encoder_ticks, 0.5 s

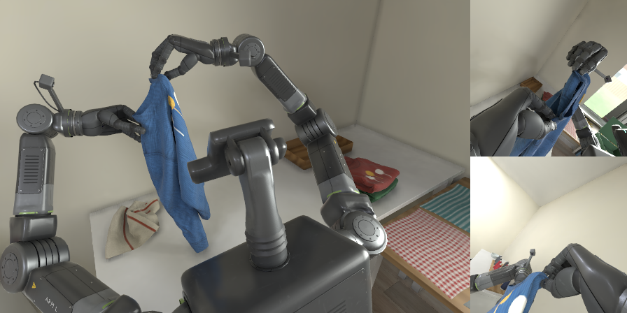R joints 127 27 -50 84 111 -48 0, 487 41 529, 21 77 -60, 18 57 80, 0, tips 14 36 125, 21 51 126, 3 51 128, -13 47 121, -28 49 110. L joints 105 32 -34 73 136 -89 42, 476 104 416, -74 -61 -28, -63 78 -3, 0, tips 15 -39 125, 21 -53 126, 5 -53 126, -12 -47 122, -28 -49 110. Torso joints 115. Base. Camera -148 180 675, 76 -39 -51, -48 -88 -5
3494,2350,1474,2999,3316,1498,2054,0,14,36,125,21,51,126,3,51,128,-13,47,121,-28,49,110,3242,2410,1656,2880,3593,1037,2521,0,15,-39,125,21,-53,126,5,-53,126,-12,-47,122,-28,-49,110,115,0,0,2048

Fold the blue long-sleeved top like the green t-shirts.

3528,2392,1439,3027,3262,1489,2134,1,20,77,104,19,29,115,5,36,119,-13,47,121,-28,49,110,3306,2425,1636,2888,3498,1041,2489,0,20,-79,104,19,-30,115,5,-40,120,-12,-47,122,-28,-49,110,115,0,0,2048
